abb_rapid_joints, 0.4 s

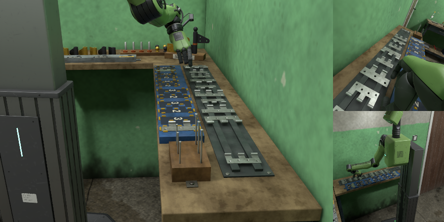R joints 11 26 72 -113 160, 351 -452 61, 9 -24 -97, -97 -23 -4, 30, tips 16 16 107, 16 78 108, 6 43 74, -10 40 66. Torso joints 903. Base. Camera -999 -503 406, 92 10 -37, 10 -99 0
MoveAbsJ [11.1,25.8,71.9,-113.0,160.1], vmax, fine, tool0;
g_MoveTo 29.7;
Set_thumb [16.4,16.1,107.0];
Set_index [16.2,78.2,107.6];
Set_middle [6.4,43.4,73.9];
Set_ring [-10.1,40.3,65.8];
Set_torso [903.1];
Set_base [0.0,0.0,0.0];

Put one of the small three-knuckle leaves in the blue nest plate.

g_MoveTo 29.8;
Set_thumb [16.4,16.1,106.9];
Set_index [16.2,78.3,107.6];
Set_middle [6.4,43.5,73.2];
Set_ring [-10.1,40.3,65.9];
Set_base [54.3,-0.4,-1.8];
